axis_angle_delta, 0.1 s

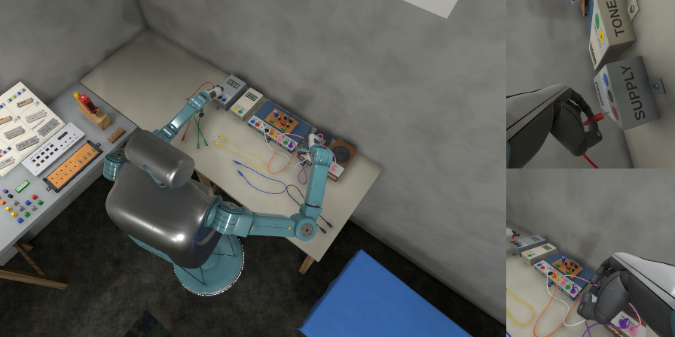R 521 -347 264, -1 50 -87, 100 1 0, 10, tips 18 29 107, 18 65 108, 7 44 74. L 754 251 114, 69 53 -50, -66 74 -12, 1, tips 19 -35 106, 20 -56 108, 7 -45 62. Base. Camera -206 -509 1527, 38 22 -90, 44 -90 -3

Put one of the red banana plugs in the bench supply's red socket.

right position: 0.0 0.0 0.0; gripper: 1.0; thumb: 0.0 0.0 0.0; index: 0.0 0.0 0.0; middle: 0.0 0.0 0.0
left position: 0.0 0.0 0.0; gripper: 0.0; thumb: 0.0 -0.7 -0.3; index: 0.1 0.7 -0.4; middle: 0.0 0.0 0.0
base: 0.0 0.0 0.0
